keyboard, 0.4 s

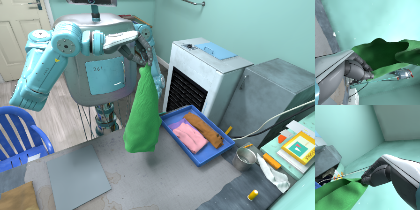R -8 251 510, 71 70 2, 64 -67 37, 0, tips 14 38 125, 21 47 125, 2 47 126. L -39 554 513, -59 -58 -56, -58 -17 79, 0, tips 14 -38 126, 22 -50 126, 4 -49 126. Base. Camera 814, 6 64 77, 100 -9 0

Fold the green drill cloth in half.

L> thumb 2 -15 -8 index -2 11 -6 middle 1 6 -3
